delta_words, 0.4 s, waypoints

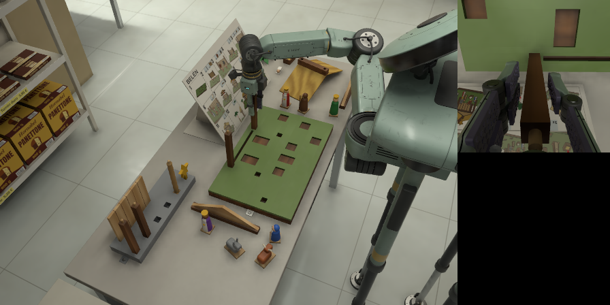R 21 1009 1119, 2 100 0, -44 1 -90, 32. Base. Camera 1142, -5 74 67, 100 7 0

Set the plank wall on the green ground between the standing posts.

R up 18 B500500500
